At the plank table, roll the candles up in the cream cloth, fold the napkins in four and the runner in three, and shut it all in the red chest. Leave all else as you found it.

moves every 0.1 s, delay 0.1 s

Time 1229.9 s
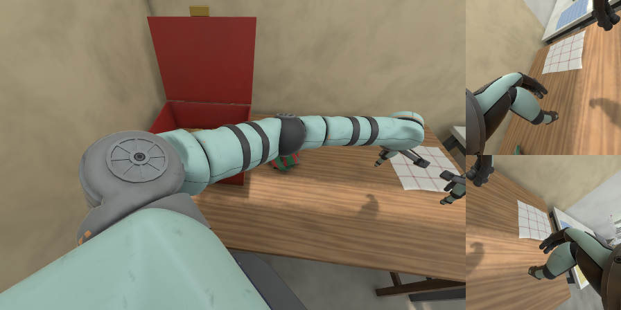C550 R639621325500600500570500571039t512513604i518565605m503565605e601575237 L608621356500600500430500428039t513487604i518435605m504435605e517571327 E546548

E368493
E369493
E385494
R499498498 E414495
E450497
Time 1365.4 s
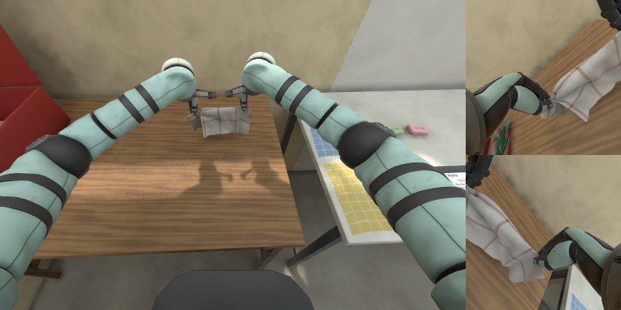C553 R510604386499600500485500599000t514532605i514545604m503539605e563565306 L469604380500600500515500401000t513465604i517454605m503459605e420569303 E500546

hold
R501499499
hold
R500499499
hold
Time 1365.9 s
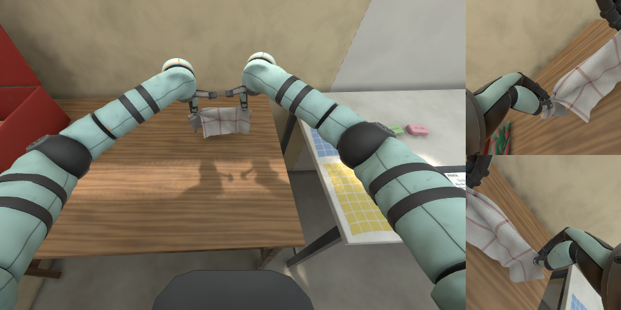C553 R510604386499600500485500599000t514532605i514545604m503539605e563565306 L469604380500600500515500401000t513465604i517454605m503459605e420569303 E500546

hold
hold
hold
hold
hold
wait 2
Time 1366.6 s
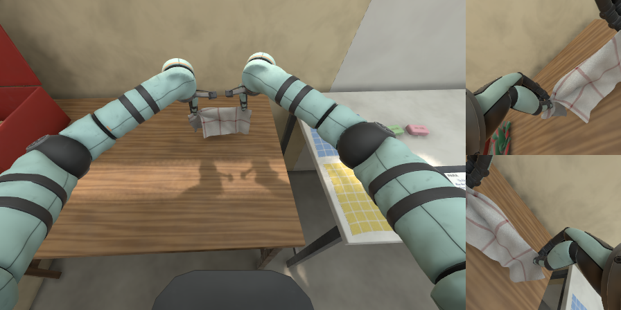C553 R510604386499600500485500599000t514532605i514545604m503539605e563565306 L469604380500600500515500401000t513465604i517454605m503459605e420569303 E500546

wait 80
R501498488501501500500e509501499 L500498489
R501498476 L500498478501501500500
R502498468501501500500 L501498471502502501500
R502498463501502500500 L500498466
R501498461501502500500 L500498464501501500500
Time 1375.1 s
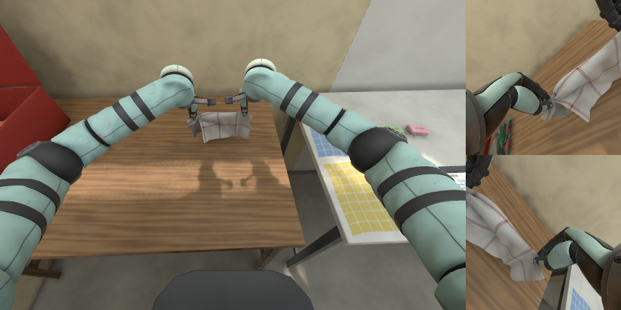C553 R511604376499600502487498599000t514532605i514545604m503539605e573570304 L469604370499600502514502401000t513465604i517454605m503459605e413572299 E500546

R501498461501502500500 L501499465501502500500
R501499462501502500500 L501499465
R502499462 L500499464500502500500
R502499462500502499500 L500500464501502501500
R501500462500502499500e509504495 L500500465500502501500
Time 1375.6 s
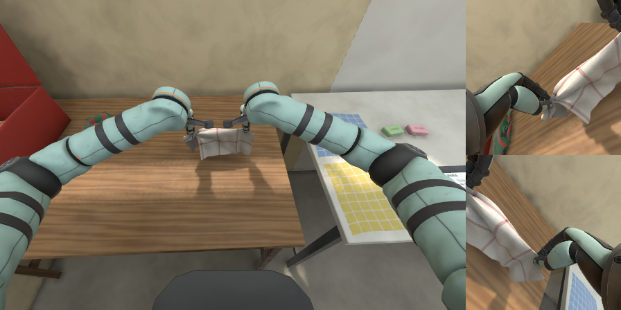C552 R511604355499600505490495599000t514532605i514545604m503539605e582575299 L469604351500600505510505401000t513465604i517454605m503459605e404576293 E500546

R500501462500502500500e508504496 L500500465499502500500
R500501462499502500500 L500501465500502500500
R501502462499502500500 L500502465500502500500
R501502463499503499500 L501502466499502500500
R500501470 L500501473
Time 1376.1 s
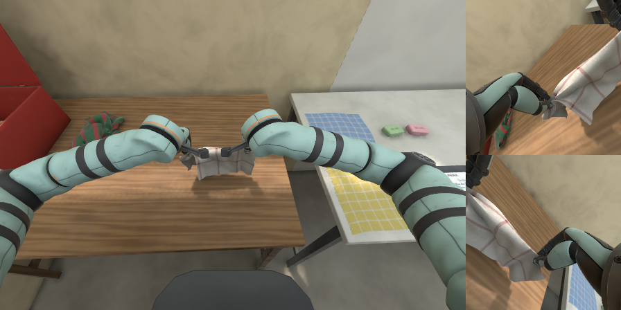C552 R511605335499600506494494600000t514532605i514545604m503539605e586578297 L469605332500600506506506400000t513465604i517454605m503459605e398578288 E500546

R500500480500501500500 L500500481499501501500
R500500490 L500499490
L501499497
hold
R501499499499500500500 L500499500
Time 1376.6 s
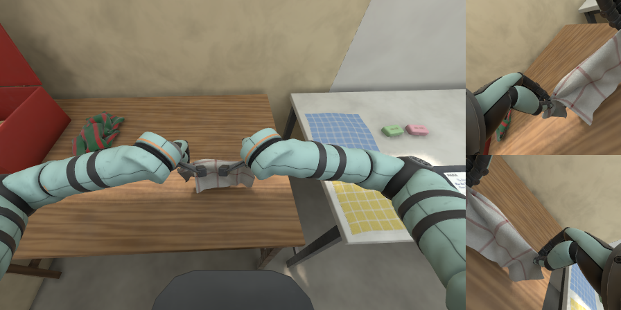C552 R511606328500600506495494600000t514532605i514545604m503539605e585579297 L468606326499600505505505400000t513465604i517454605m503459605e398578287 E500546

R500502502498500500500 L500503502499500500500
R500507506497500500500 L500507505497500499500
R500510510496500500500 L500510510496500499500
R499510513496500500500 L499510514496500500500
R499509516496500500500 L499509516496500500500
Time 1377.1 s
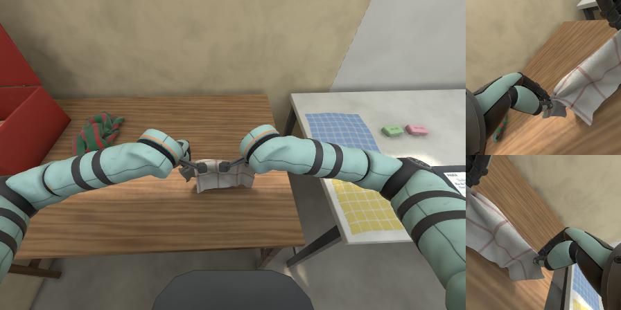C552 R511610332500600500496500600000t514532605i514545604m503539605e585580297 L468610330500600500505500400000t513465604i517454605m503459605e398580287 E500546

R500507517496500499500 L499507517496500500500
R500506517496500499500 L500505517496500500500
R499505517496500500500 L500505517496500499500
R499505517496500501500 L499506518496500499500
R500506517496500500500 L499506517496500500500
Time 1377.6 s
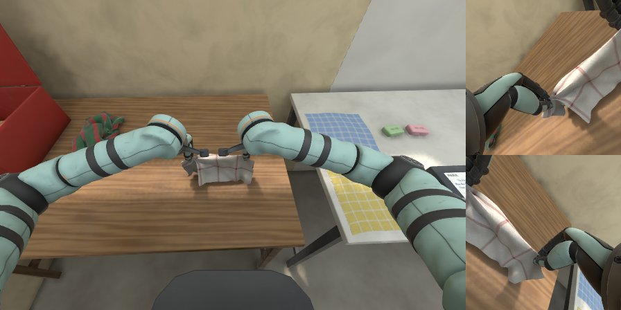C552 R510615341501600491495509599000t514532605i514545604m503539605e581579298 L468615339500600491505491401000t513465604i517454605m503459605e401580289 E500546

R500507517496500500500 L499506517496500500500
R499507517496500500500 L499507517496500500500
R499507517496500500500 L499508516496500500500
R500508516496500500500 L500508516496500499500
R500509515496500500500 L500508516496500499500
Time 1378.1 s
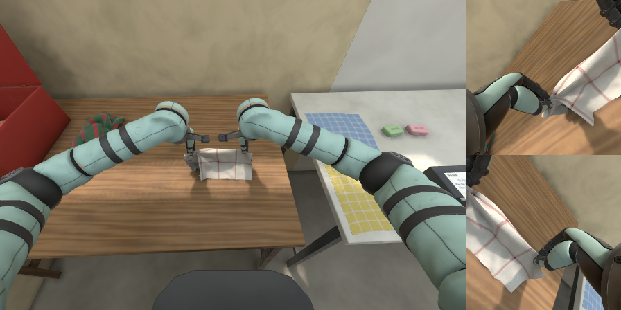C553 R510620351501598482496518598000t514532605i514545604m503539605e575579300 L467620349500598482505482402000t513465604i517454605m503459605e407580292 E500546

R500510515496500500500 L499509515496500500500
R499510515496500500500 L499511515496500500500
R499511514496500500500 L500512514496500500500
R500512513496500500500 L499511513496500500500
R500512513497500500500 L499512513496500500500
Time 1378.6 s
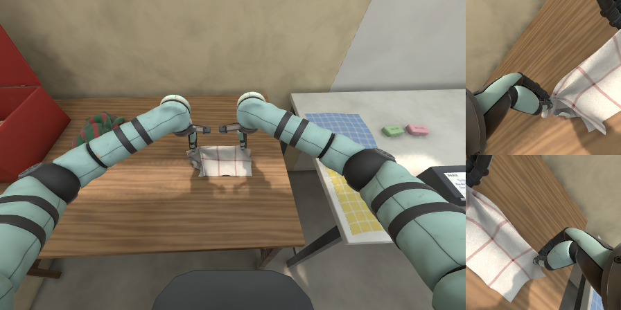C553 R509626360502596472495528596000t514532605i514545604m503539605e567578301 L467627358501596473505473404000t513466604i517454605m503459605e414580296 E500546

R500513512497500500500 L500513512497500499500
R500513511497500500500 L500513511498500500500
R499513512498500500500 L499513512498500500500
R499513511498501500500 L500512511498500500500
R500510508 L500509508
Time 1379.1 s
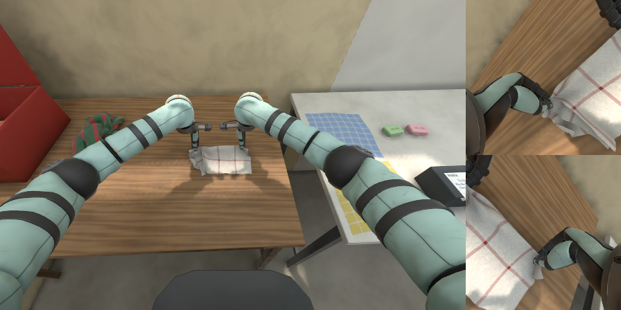C553 R509635367501594466496534594000t514532605i514545604m503538605e556577302 L466635365502594466504466406000t513466604i517455605m503459605e422581298 E500546

R500505506 L499505506
L500501502
hold
R501498498
hold
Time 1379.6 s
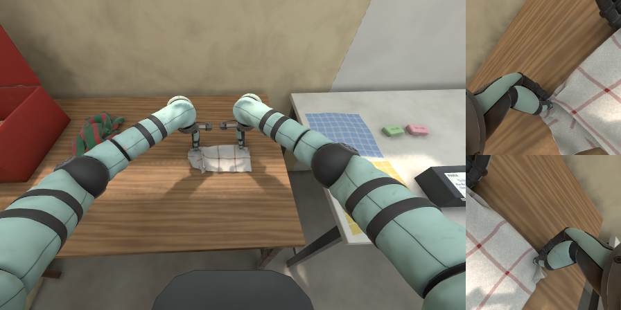C553 R509637370501594466496534594000t514532605i514545604m503538605e552576302 L466637367501594466504466406000t513466604i517455605m503459605e424581299 E500546

hold
hold
R501498499503499500500t502524489i502487494m501494496 L501498501503500500500t503478489i500513494m501507495
R501498501506499500500t500510495i503496498m500506500 L501498502505500500500t501492496i500503498m500497498
R501498502506500500500t499493499i503509501m500512500 L500498502505500500500t500508500i500491500m500490499
R500497501505500500500t499487500i503513501m500517501 L500498502506500500500t498515501i499487501m499486500
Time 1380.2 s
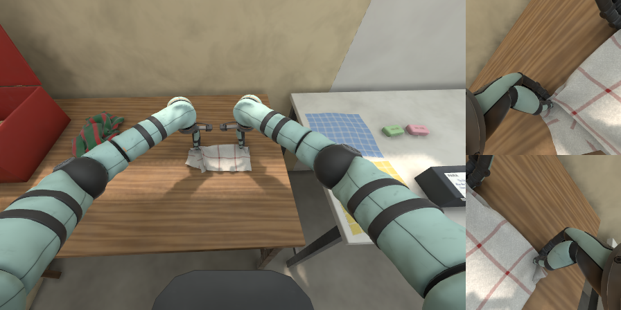C553 R509637371502596471496529596000t514533604i515545604m503541605e555577302 L466637369501595470504470405000t514465604i519454604m504457605e423582298 E500546

R500497501505500501500t498484501i503515501m501514500 L500498502506500500500t499518501i499486501m499485501
R501498502506500501500t499490501i501508501m500511500 L500498502505500500500t499511501i500492501
R501499502506500500500 L500498502505500500500t500504500i500498500
R500498502506500500500m500503500 L500498503506500500500
R500498503506500500500 L500498504506500501500
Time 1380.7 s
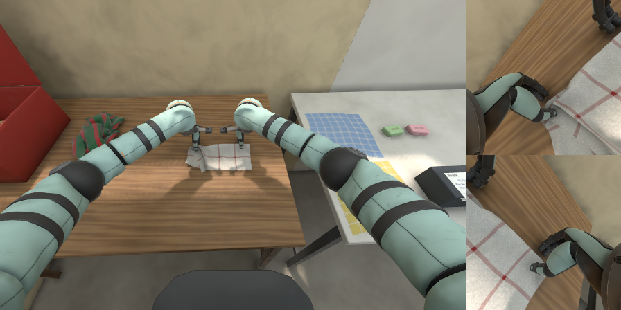C553 R509637373501598481495519598027t513519604i518559606m503559605e558579302 L466637371501598481504480402027t513481604i518441605m503441605e421583297 E500546

R501498504505499500500t500501500 L500499504506500501500
R501498505505499501500 L500499504506500500500
R500498505506500501500 L500498505505500500500
R500498504506500500500 L500498505505500500500
R500497504505500500500 L500497505505500500500
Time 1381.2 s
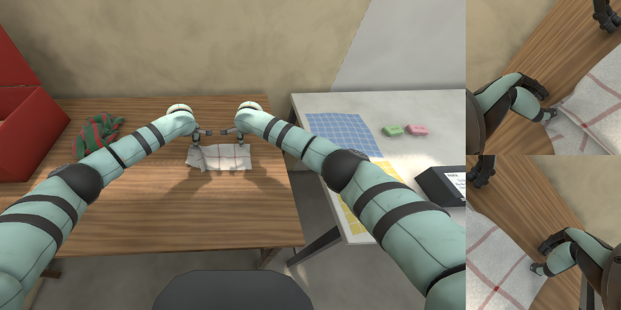C553 R509637376501600492494508600026t513520604i518559606m504559605e559579301 L466637375501600491505491401027t513481604i518441605m503441605e421584296 E500546

R501490502505500501500 L500490503505500500500
R501481499504500501500 L500481499504500501500
R501476493503500500500 L500476493503499501500e490493500
R501475487e515494502 L499474487502500500500e486493498
R501479480 L499478479e484496495
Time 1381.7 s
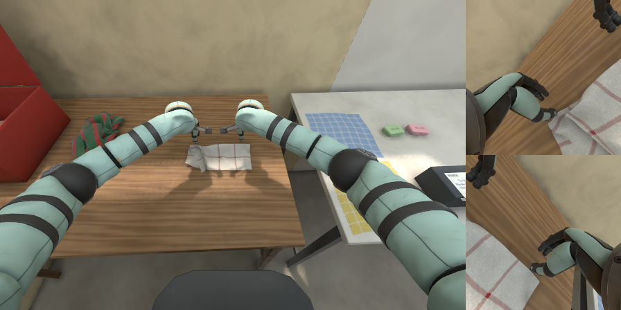C553 R509629376501600499494501600026t513520604i518559606m504559605e565578301 L466629374500600499505499400027t513481604i518441605m503441605e415582295 E500546

R502484474498500500500 L498484474498500500500
R502486471497500500500 L497486472
R501487472497500500500 L497487472497500500500
R502489478 L498489477
R501492485498500500500 L499493484498500500500
